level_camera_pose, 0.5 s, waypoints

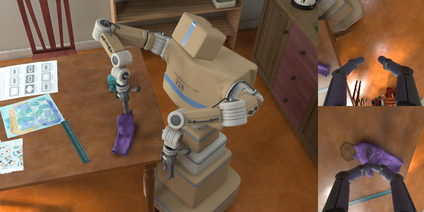R -151 1369 1283, 6 99 -12, 26 -14 -96, 0, tips 0 -8 143, 0 6 143. L 46 1329 901, -7 100 -3, 24 -1 -97, 30, tips 0 24 146, 0 -23 147. Base. Camera 2265, 1 72 70, 100 -1 0
R462842571506599488526486404000t500500500i500500500 L512832475493600497524499403030t500500500i500500500 B500500500

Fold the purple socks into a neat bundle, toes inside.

R460843569506599490519489402000t500524485i500466475 Li500499500
